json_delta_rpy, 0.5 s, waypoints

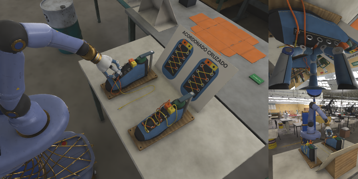R 553 4 125, 59 -34 -73, 75 -12 65, 0, tips 0 -11 133, 9 5 133, -3 2 133. Base. Camera 282 -612 856, 31 53 -79, 86 -51 0

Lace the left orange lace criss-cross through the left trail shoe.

{"arm": {"position": {"x": 3.4, "y": 5.4, "z": -3.1}, "rotation": {"roll": -0.5, "pitch": 0.1, "yaw": 0.0}, "thumb": {"thumb_x": 0.0, "thumb_y": 3.3, "thumb_z": -2.1}, "index": {"index_x": -3.2, "index_y": -1.7, "index_z": -2.1}, "middle": {"middle_x": 3.0, "middle_y": -2.6, "middle_z": -2.3}}, "base": {"forward": 0.0, "left": -0.1, "turn_left": 0.0}}
